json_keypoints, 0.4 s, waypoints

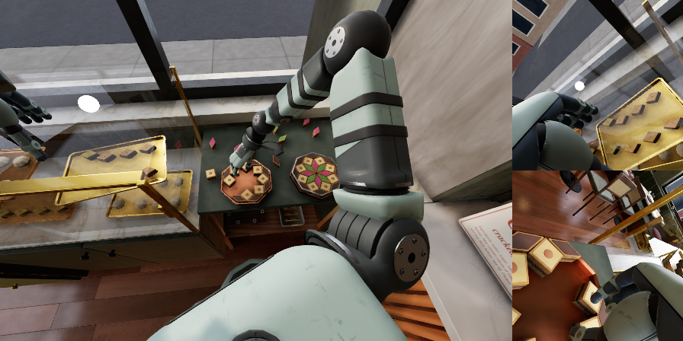R 441 -164 52, 7 0 -100, -14 99 -1, 19, tips 13 18 105, 13 61 105, 5 36 62, -8 34 55. L 471 167 393, 0 0 -100, -100 0 0, 81, tips 13 10 103, 18 -89 104, 3 -89 105, -11 -90 102. Base. Head -30 58. Camera 114 -34 616, 46 -26 -85, -50 -87 0
{"right": {"points": [432.2, -164.2, 171.9, 443.9, -183.3, 52.4, 438.4, -144.9, 52.0], "thumb": [12.7, 17.5, 104.6], "index": [13.0, 61.5, 105.1], "middle": [4.7, 36.4, 61.7], "ring": [-8.1, 33.7, 55.0]}, "left": {"points": [471.1, 167.0, 512.7, 420.5, 167.0, 392.8, 521.1, 167.0, 392.6], "thumb": [12.6, 10.3, 103.3], "index": [17.8, -89.0, 104.3], "middle": [3.3, -89.5, 105.3], "ring": [-10.6, -90.1, 102.1]}, "base": [0.0, 0.0, 0.000], "head": [-0.522, 1.014]}

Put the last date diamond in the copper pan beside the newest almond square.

{"right": {"points": [436.3, -288.2, 162.9, 433.1, -308.7, 43.0, 445.7, -270.2, 42.9], "thumb": [12.6, 15.8, 104.3], "index": [12.9, 62.2, 105.7], "middle": [4.5, 36.6, 62.1], "ring": [-8.1, 33.7, 55.3]}, "left": {"points": [471.0, 165.8, 512.8, 420.5, 165.9, 392.9, 521.1, 165.9, 392.7]}, "base": [0.1, 0.1, 0.000]}
